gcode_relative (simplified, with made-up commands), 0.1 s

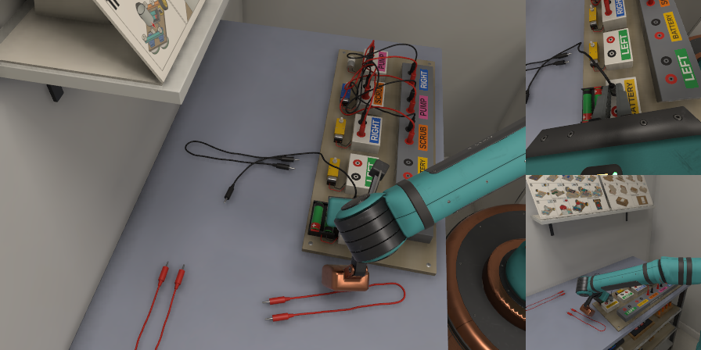R 611 39 71, -9 -69 -72, -99 13 0, 11. Camera 797 587 852, -1 -63 -78, -100 1 0

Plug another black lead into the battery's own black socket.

G91 G1 X-0.2 Y-0.5 Z-2.4 A0.0 B0.0 C0.0 S0.3
